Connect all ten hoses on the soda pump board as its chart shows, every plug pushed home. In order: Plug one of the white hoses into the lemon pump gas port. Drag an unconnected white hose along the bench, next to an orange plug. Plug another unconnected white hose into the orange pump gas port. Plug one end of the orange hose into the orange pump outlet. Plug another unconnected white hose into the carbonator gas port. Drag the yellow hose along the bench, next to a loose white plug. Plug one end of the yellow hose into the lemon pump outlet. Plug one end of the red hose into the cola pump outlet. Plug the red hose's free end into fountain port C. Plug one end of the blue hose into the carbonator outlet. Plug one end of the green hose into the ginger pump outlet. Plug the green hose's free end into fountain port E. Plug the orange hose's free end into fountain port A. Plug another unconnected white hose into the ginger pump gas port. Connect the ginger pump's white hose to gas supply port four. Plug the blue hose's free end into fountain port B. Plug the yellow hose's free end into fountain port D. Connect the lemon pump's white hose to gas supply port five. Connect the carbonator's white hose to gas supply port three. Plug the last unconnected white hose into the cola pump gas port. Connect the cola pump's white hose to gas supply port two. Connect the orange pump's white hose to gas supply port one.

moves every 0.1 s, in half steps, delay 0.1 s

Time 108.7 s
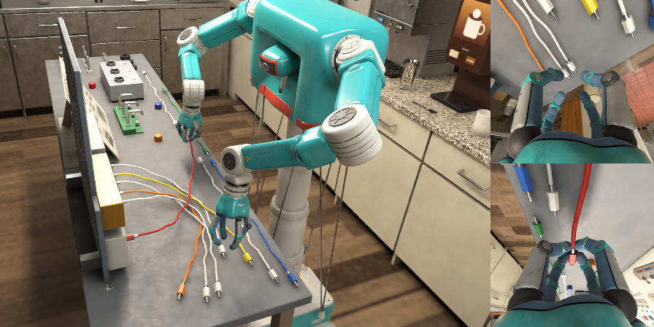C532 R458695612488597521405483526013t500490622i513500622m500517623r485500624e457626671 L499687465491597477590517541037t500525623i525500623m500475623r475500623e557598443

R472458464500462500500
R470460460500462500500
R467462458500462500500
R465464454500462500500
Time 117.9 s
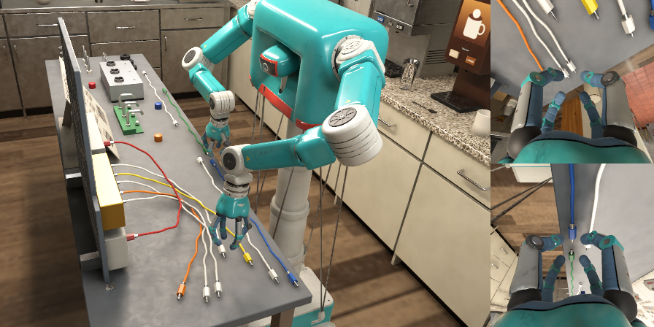C532 R484702601491597523408483536037t500475623i526500623m500525623r474500623e465642656 L499687464491597477590517541037t500525623i525500623m500475623r475500623e557598443

hold
hold
hold
R500504504494500498500t500506500i495500500m500495500r505500500
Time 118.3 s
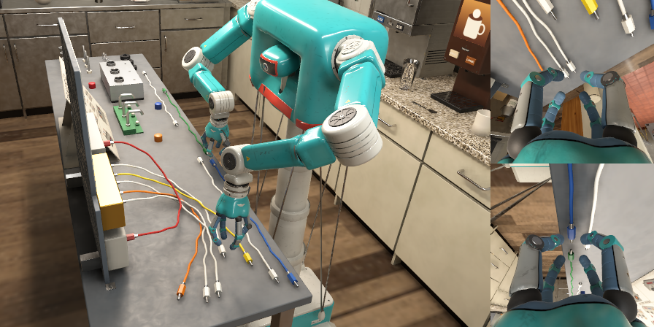C532 R484702601491597523408483536037t500475623i526500623m500525623r474500623e464642656 L499687464491597477590517541037t500525623i525500623m500475623r475500623e557598443

R498512508488500496500
R496522514482500492500i495500500m500495500r505500500
R494530518476498488500t500503499i495500499m500496499r504500499
R494534520476498490500t500508496i488500495m500489495r511500495
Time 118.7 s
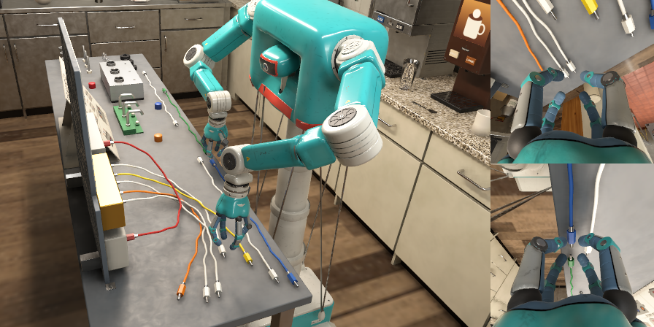C532 R483706602495599513407491537027t500480623i521500623m500521623r479500623e465642662 L499687464491597477590517541037t500525623i525500623m500475623r475500623e557598443

R494536516480498492500t500500499i499500500m500499500r501500500
R498532508488500494500t500498501
R500526502
R504514502
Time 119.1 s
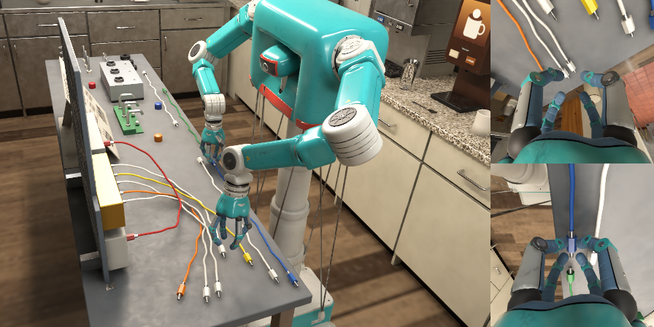C532 R482713605500600500407500537023t500482622i518500623m500518623r482500622e468641673 L499687465491597477590517541037t500525623i525500623m500475623r475500623e557598443

R510504504
R512498506
R510498506t500496500i505500500m500505500r495500500
R504498502t500494500i506500500m500506500r494500500
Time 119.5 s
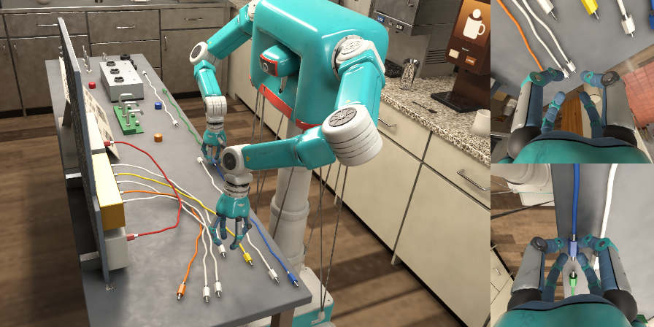C532 R484715605500600500407500537025t500481623i519500623m500519623r481500623e470642673 L499687465491597477590517541037t500525623i525500623m500475623r475500623e557598443

R498498498502500502500t500497500i503500500m500503500r497500500
R500498490512500506500e492506466
R508498482522500510500e491516438
R512498478528500514500
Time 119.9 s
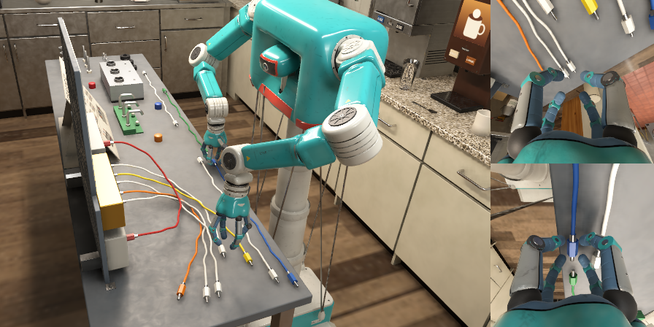C532 R484715604498600506407495537033t500477623i523500623m500523623r477500623e469643671 L499687465491597477590517541037t500525623i525500623m500475623r475500623e557598443

R510498480528500514500
R506502490518500508500
R504508498
R502510502
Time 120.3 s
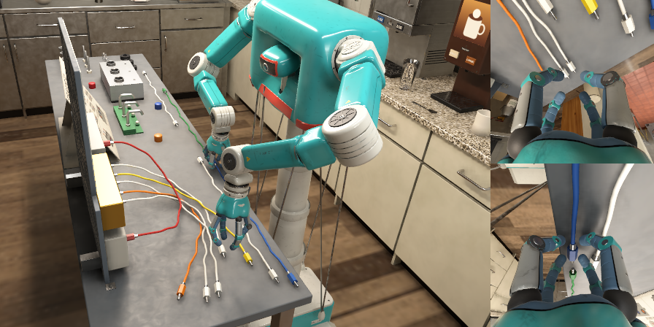C532 R485716601490597523408483535032t500477623i523500623m500523623r477500623e469647657 L499687464491597477590517541037t500525623i525500623m500475623r475500623e557598443

R502508500
hold
Rt500502501i497500501m500496500r503500500
Rt500503501i497500501r504500500
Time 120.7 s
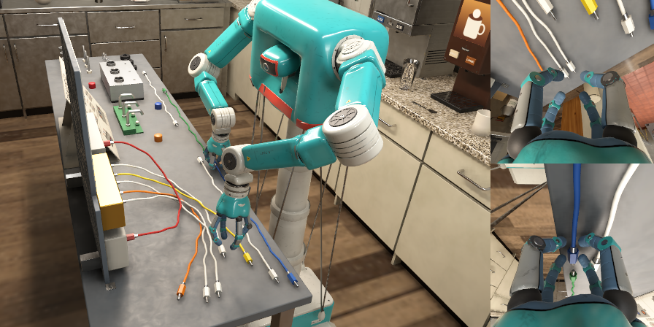C532 R485716601491597522408483535030t500479622i521500622m500523623r477500623e470648656 L499687464491597477590518541037t500525623i525500623m500475623r475500623e557598443

Ri497500501m500495500r504500500
Rt500503500i496500500m500495500r504500500
Rt500503500i496500500m500495500r504500500
Rt500503501i496500501m500497500r504500500
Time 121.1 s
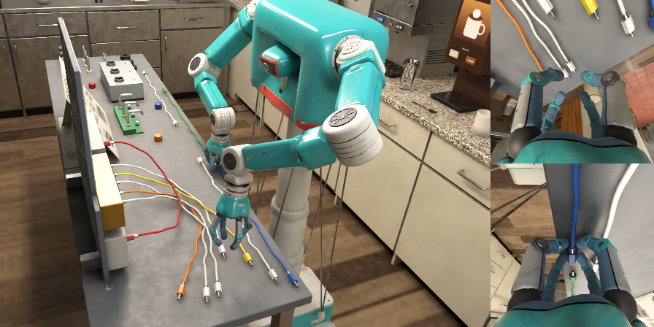C532 R485717601491597522408483535020t500484622i516500622m500518623r481500623e470648656 L499687464491597477590517541037t500525623i525500623m500475623r475500623e557598443

Rt500503501i497500501m500501500r499500500
Rt500503501i496500501
R500504504t500503498i493500497m500491496r508500497
Rt500506497i490500495m500486495r513500495
Rt500507496i489500494m500486494r514500495
Ri488500494m500486494r514500494
Rt500508496i487500493m500485493r515500493
Rt500509495i486500492m500483492r517500492
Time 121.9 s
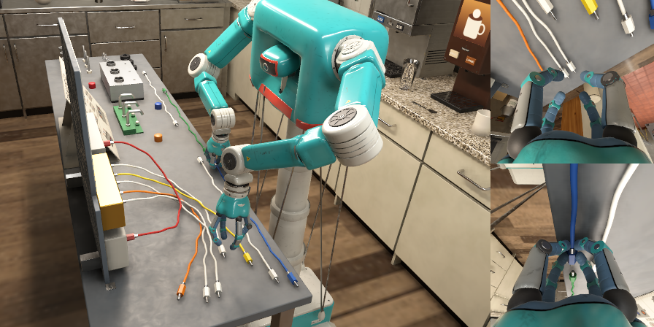C532 R485717601490597522408483535014t500488622i512500622m500515623r483500623e470648656 L499687464491597477590517541037t500525623i525500623m500475623r475500623e557598443

Rt500510495i485500491m500482491r518500491
R500500504t500510494i484500490m500481490r519500490
R500484506t500511494i482500490m500480489r520500489
R500462504500498500500t500512493i481500489m500479488r521500488
R500436500500490500500t500513493i480500488m500478487r522500487
R498420500500482500500t500513492i479500487m500476486r524500486e468468498
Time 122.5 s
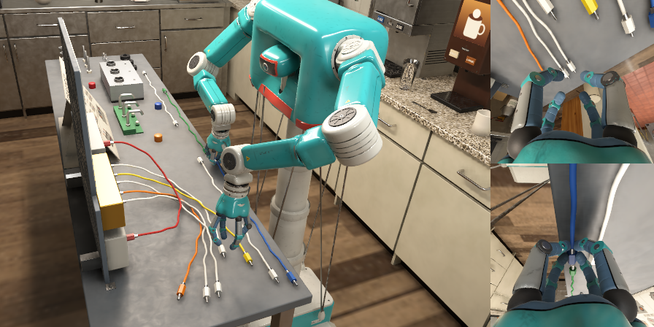C532 R485709601490597522407483532013t500488622i511500622m500515623r483500623e468646657 L499687465491597477590517541037t500525623i525500623m500475623r475500623e557598443

R488418498500474500500t500514492i478500486m500475485e460458496
R472428496500466500500t500515491i477500485m500474484r526500484
R452442491500464500500t500516490i477500484m500473483r527500483
R434454487500462500500i476500483m500472482r528500482
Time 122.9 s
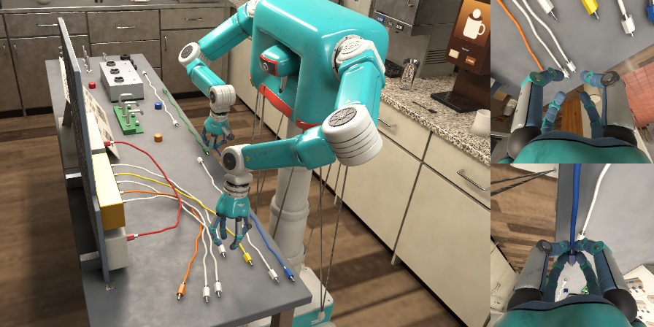C532 R480695601485597519402483513013t500489622i511500622m500515623r483500623e461639657 L499687464491597477590517541037t500525623i525500623m500475623r475500623e557598443

R422464483500462500500
R416470483500462500500
R414472483500462500500
R414472483500462500500
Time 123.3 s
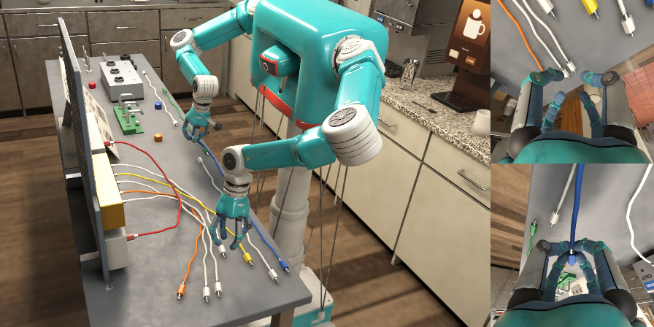C532 R463688597481597515403483485013t500489622i511500622m500515623r483500623e454627657 L499687464491597477590517541037t500525623i525500623m500475623r475500623e557598443

R412470481500462500500e476448504
R412472483500462500500e478448502
R412472483500462502500
R412472483498462502500
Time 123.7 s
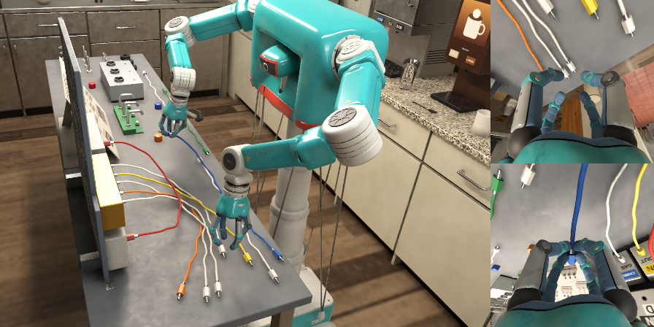C532 R443682593478597509411483458013t500489622i511500622m500515623r483500623e448616658 L499687464491597477590517541037t500525623i525500623m500475623r475500623e557598443

R414472483498462500500
R412472483500462500500
R416476483500462500500
R422482483500462500500
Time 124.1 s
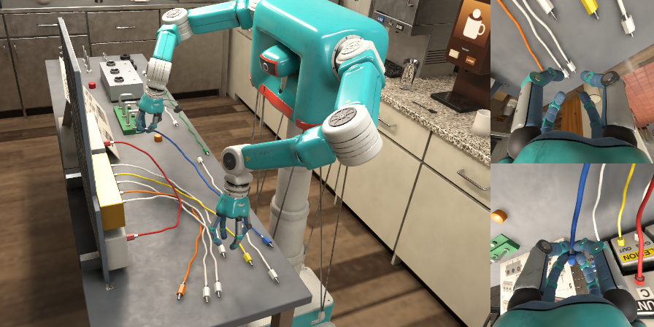C532 R424677589476597502426483435013t500489622i511500622m500515623r483500623e446608658 L499687465491597477590517541037t500525623i525500623m500475623r475500623e557598443

R432496487500462502500
R444514489500462502500
R464542494500462500500
R480564498500464500500
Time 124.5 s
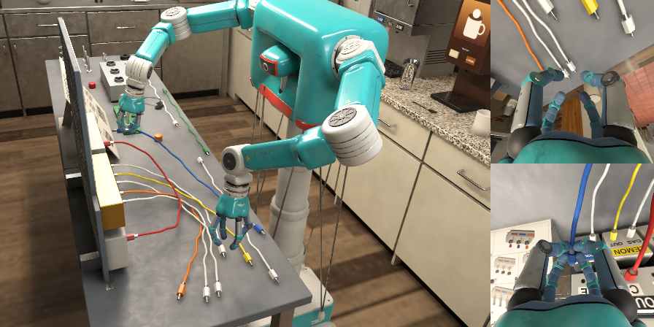C532 R409680586477597494450483415013t500489622i511500622m500515623r483500623e445608654 L499687464491597477590517541037t500525623i525500623m500475623r475500623e557598443

R488574498500472502500t500518488i474500481m500470479r530500480e508532482
R488574494498480502500t500516490i475500483m500472481r528500482
R484564492498488500500t500519487i473500479m500469477r531500478
R484552492t500521485i470500476m500466474r534500475
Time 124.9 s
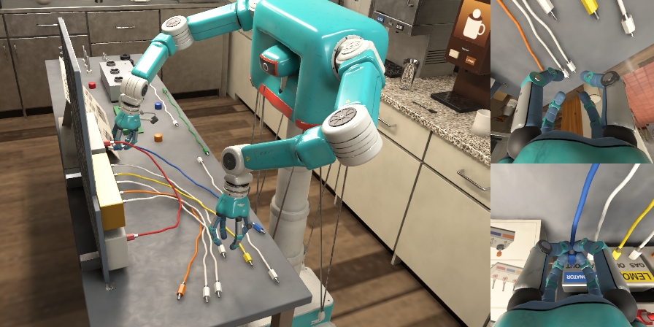C532 R406696584478597490465483408013t500489622i511500622m500515623r483500623e448616649 L499687464491597477590517541037t500525623i525500623m500475623r475500623e557598443

R484540492t500523483i467500472m500464470r537500471
R488528494t500518488i473500480m500469478r531500479
R494514498t500516490i476500483m500472481r528500482
hold
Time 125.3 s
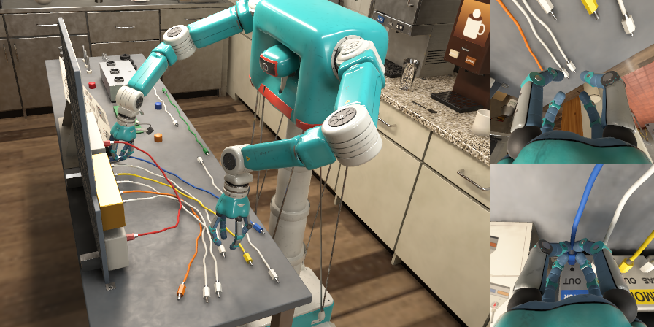C532 R403703583478597490465483408012t500489621i510500622m500515623r484500623e449620644 L499687464491597477590517541037t500525623i525500623m500475623r475500623e557598443

hold
hold
hold
hold
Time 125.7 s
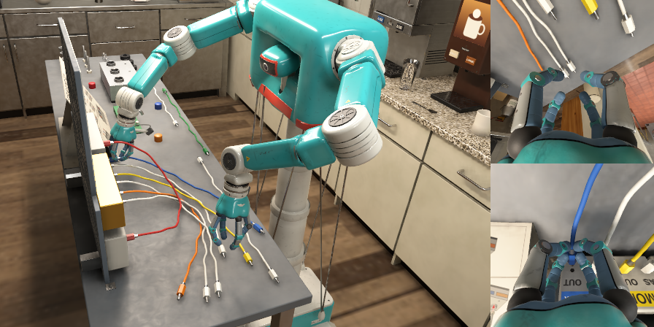C532 R403704583478597490465483408013t500489622i510500622m500515623r484500623e449620644 L499687464491597477590517541037t500525623i525500623m500475623r475500623e557598443

R502496502
hold
hold
hold
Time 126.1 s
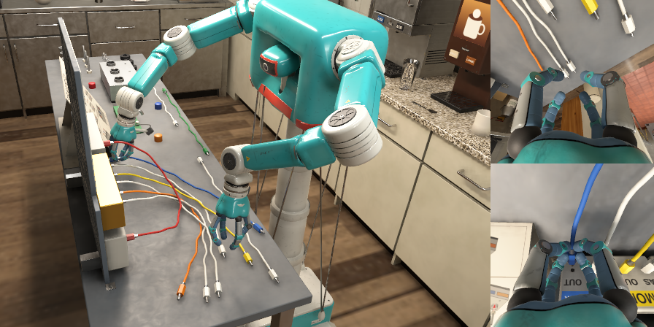C532 R403703583478597490465483408013t500489622i510500622m500515623r484500623e449620644 L499687464491597477590517541037t500525623i525500623m500475623r475500623e557598443

R496494496
R490490492
R488490492
R490496494
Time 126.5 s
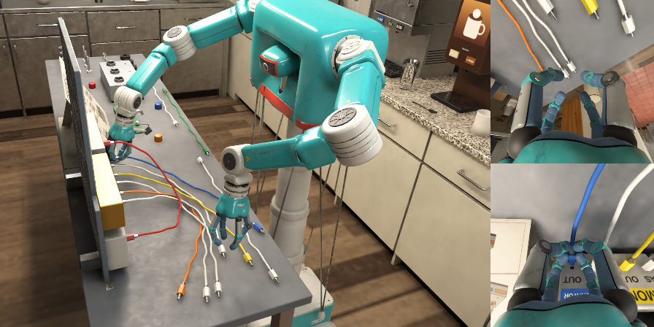C532 R401703582478597490465483408013t500489622i510500622m500515623r484500623e449620643 L499687464491597477590517541037t500525623i525500623m500475623r475500623e557598443

R492498496
R492496496
R492496496
R492496496
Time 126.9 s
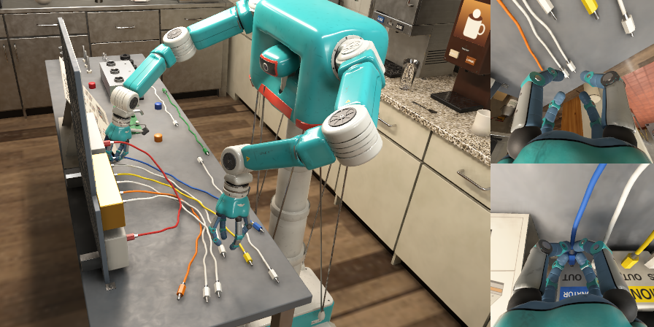C532 R399703581478597490465483408013t500489622i510500622m500515623r484500623e450620640 L499687464491597477590517541037t500525623i525500623m500475623r475500623e557598443

R492496496t500517489i474500481m500470480r530500480
R490496496t500520487i471500478m500467476r533500477
R492496496t500522484i469500474m500465472r535500473
Rt500523483i468500472m500464470r536500471
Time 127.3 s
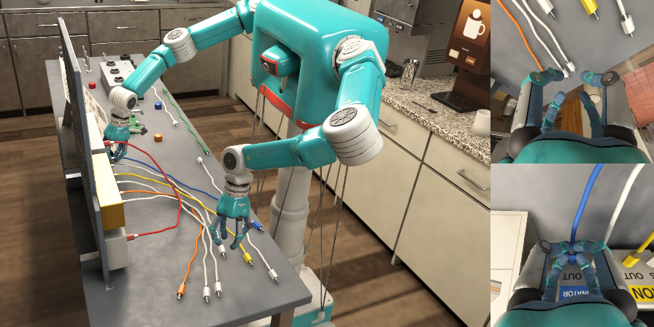C532 R398703581478597490465483408012t500489622i510500622m500515623r484500623e450621638 L500687465491597477590518541037t500525623i525500623m500475623r475500623e557598443

hold
hold
hold
R494496496
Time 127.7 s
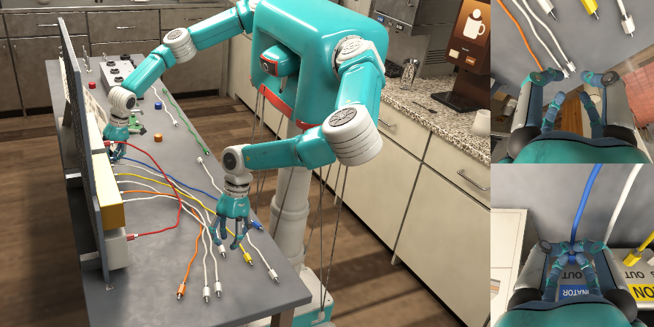C532 R397703581478597490465483408012t500489621i510500622m500515623r484500623e450621637 L499687465491597477590517541037t500525623i525500623m500475623r475500623e557598443

R490496494
R484496492
R480496490
R478494490
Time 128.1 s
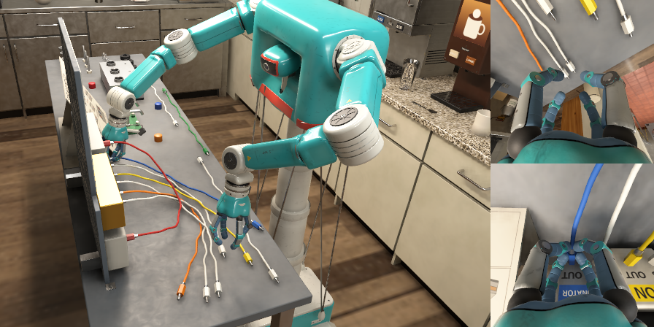C532 R397703580479597491464483408012t500489621i510500622m500515623r484500623e451621635 L500687465491597477590518541037t500525623i525500623m500475623r475500623e557598443

R478494492
R484494494
hold
hold
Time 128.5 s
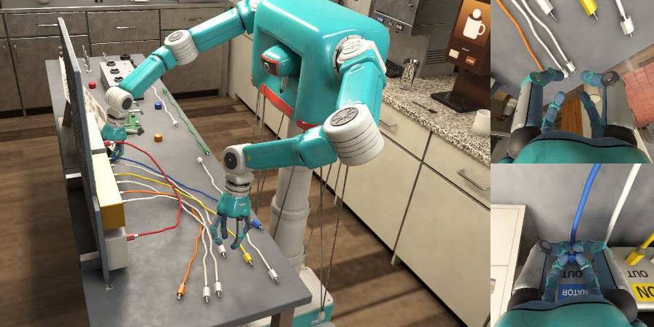C532 R396703580479597491465484408012t500489621i510500622m500515623r484500623e451621633 L500687465491597477590518541037t500525623i525500623m500475623r475500623e557598443

R492494496m500464471
R498496498t500517488i474500480m500470478r530500478
R498496498t500502497i493500494m500488492r513500492
Rt500489501i511500500m500506499r495500499
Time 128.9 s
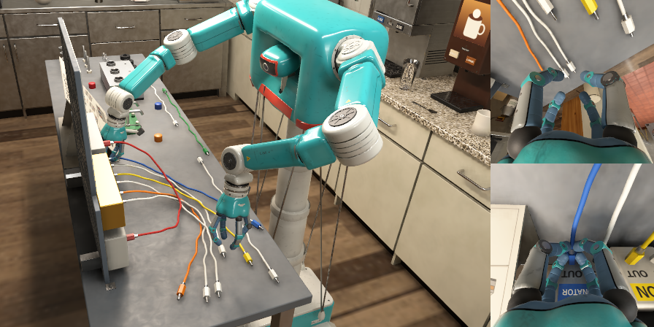C532 R396703580479597490465483408012t500489621i510500622m500515623r484500623e451621634 L499687465491597477590517541037t500525623i525500623m500475623r475500623e557598443

Rt500486502i515500502m500511500r491500500
R500492500t500485502i516500502m500512501r490500501
R510482504t500493501i509500502m500508501r492500501
R516464508t500499500i503500500m500506501r497500500
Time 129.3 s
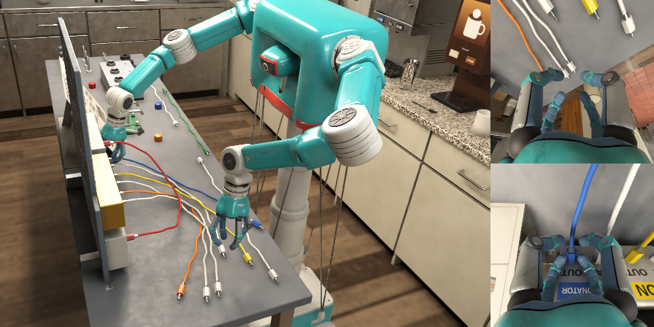C532 R396702580478597490465483408036t500474623i525500623m500524623r476500623e451621635 L499687464491597477590517541037t500525623i525500623m500475623r475500623e557598443

R526444514500498500500m500502500
R532428516500494500500i499500500m500499500r501500500e479452558
R524414512500482500500
R514408508500472498500
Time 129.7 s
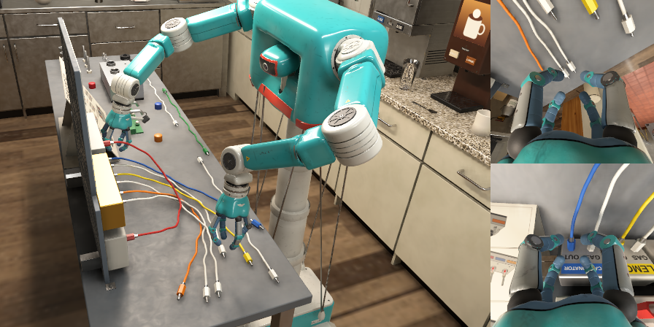C532 R401689582478597489469482407038t500475623i526500623m500526623r474500623e447614646 L499687465491597477590517541037t500525623i525500623m500475623r475500623e557598443

R514420508500466498500
R522440516500464500500
R534466526500464500500
R546486531500464500500
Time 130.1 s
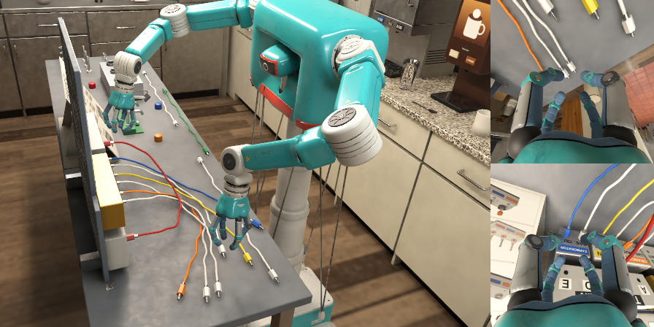C532 R405674585481597484493483402037t500475623i525500623m500525623r474500623e445604655 L499687464491597477590517541037t500525623i525500623m500475623r475500623e557598443

R558504539500464500500
R565516543500464500500
R571526547500464498500
R573530549500464498500e517498554
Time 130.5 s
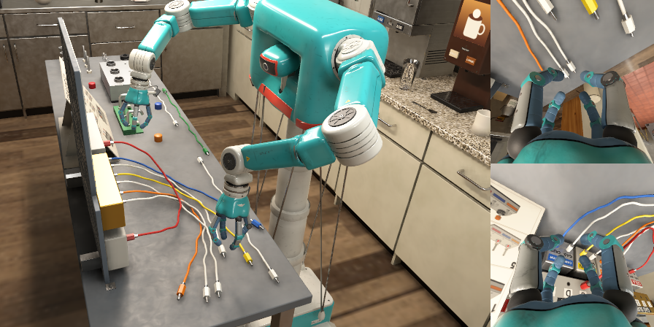C532 R418676593486597480520483404037t500475623i525500623m500525623r474500623e447603667 L499687464491597477590517541037t500525623i525500623m500475623r475500623e557598443

R573530549500464500500
R573530549500464500500
R573530547500464500500
R571530549500464500500
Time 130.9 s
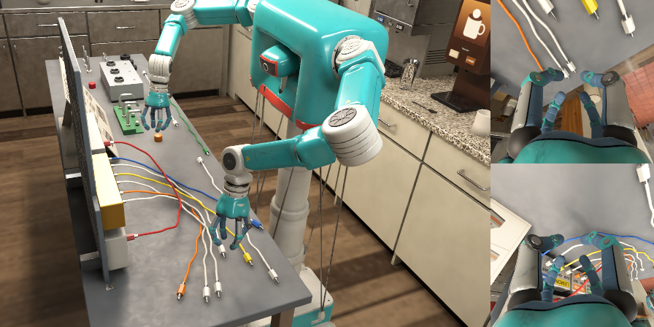C532 R433684603492597477545483412037t500475623i525500623m500525623r474500623e451603679 L499687464491597477590517541037t500525623i525500623m500475623r475500623e557598443

R571530549500464500500
R573530547500464500500
R573530547500464500500
R573528549500464500500
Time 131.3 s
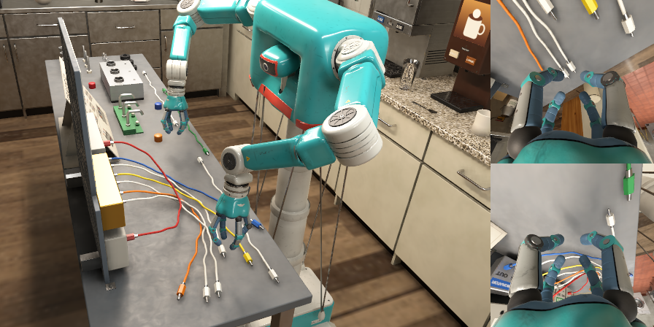C532 R449691614498597476568483428037t500475623i525500623m500525623r474500623e456604688 L499687464491597477590517541037t500525623i525500623m500475623r475500623e557598443

R571528547498464500500
R571530547500464498500
R565528543500468500500
R556522537500472500500
